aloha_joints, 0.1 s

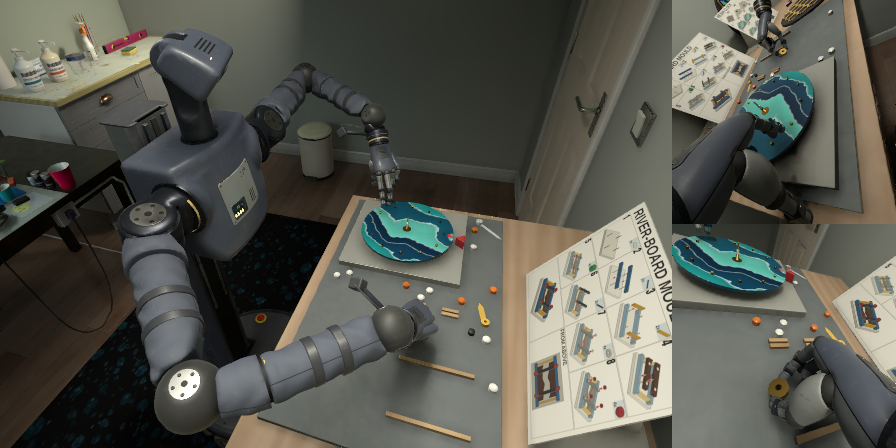R joints 78 47 -83 91 108 -54 -18, 551 -125 33, -22 18 -96, 54 84 3, 12, tips 15 28 124, 15 64 125, 6 45 63, -10 43 56, -22 42 51. L joints 39 97 -45 126 115 -46 -39, 399 299 78, 5 -7 -100, -52 85 -9, 96, tips 15 12 123, 24 -105 125, 6 -106 125, -10 -40 66, -21 -39 60. Torso joints 638. Base. Camera 609 -623 742, -28 72 -64, 95 32 -5
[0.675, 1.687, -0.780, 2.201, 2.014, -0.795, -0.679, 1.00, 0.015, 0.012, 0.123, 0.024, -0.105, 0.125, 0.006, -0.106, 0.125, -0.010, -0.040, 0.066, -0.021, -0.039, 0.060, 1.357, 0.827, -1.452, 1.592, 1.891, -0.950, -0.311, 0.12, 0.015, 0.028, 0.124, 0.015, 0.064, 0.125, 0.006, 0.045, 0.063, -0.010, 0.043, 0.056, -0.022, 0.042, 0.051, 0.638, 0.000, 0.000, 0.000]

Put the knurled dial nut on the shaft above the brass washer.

[0.675, 1.687, -0.780, 2.201, 2.015, -0.795, -0.680, 1.00, 0.015, 0.012, 0.123, 0.024, -0.106, 0.125, 0.006, -0.106, 0.125, -0.010, -0.040, 0.066, -0.021, -0.039, 0.060, 1.306, 0.790, -1.401, 1.464, 2.047, -1.038, -0.392, 0.00, 0.016, 0.041, 0.120, 0.017, 0.052, 0.121, 0.006, 0.044, 0.063, -0.010, 0.043, 0.056, -0.022, 0.042, 0.051, 0.638, 0.000, 0.000, 0.000]
